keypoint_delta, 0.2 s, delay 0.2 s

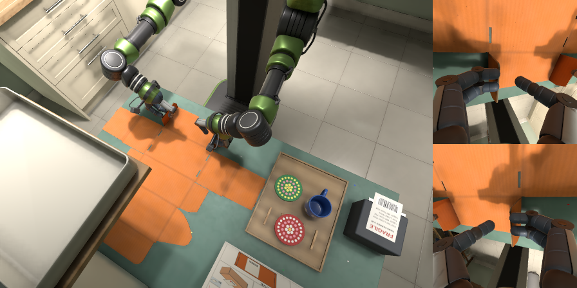R -215 692 422, 29 94 -16, -83 33 45, 22, tips 0 -24 129, 12 15 128, -12 15 128. L -52 692 332, -30 94 16, -82 -34 46, 23, tips 0 24 129, 12 -15 128, -12 -15 128. Base. Camera 753, -5 91 40, 100 5 0

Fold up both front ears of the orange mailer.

R525530487509497495495503503t500500500i500509504m500508504 L475530515492497504507503496t500500500i500491504m500492504 B500500500
